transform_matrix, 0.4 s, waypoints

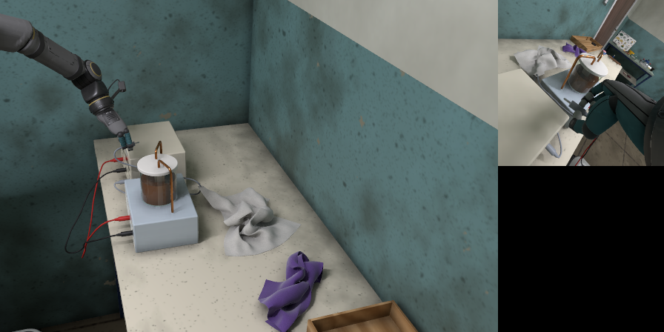R 517 22 156, 25 6 -97, 22 -98 -1, 2, tips 16 28 90, 16 48 91, 6 38 53. Base. Camera 409 -1261 836, 29 82 -50, 95 -31 4
matrix: 0.943 0.219 0.252 0.517 0.209 -0.976 0.064 0.022 0.260 -0.007 -0.966 0.156; gripper: 0.002; thumb: 0.016 0.028 0.090; index: 0.016 0.048 0.091; middle: 0.006 0.038 0.053
base: 0.000 0.000 0.000

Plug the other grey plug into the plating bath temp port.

matrix: 0.963 0.123 0.241 0.447 0.117 -0.992 0.040 -0.001 0.244 -0.010 -0.970 0.100; gripper: 0.000; thumb: 0.016 0.034 0.088; index: 0.016 0.043 0.089; middle: 0.006 0.037 0.053
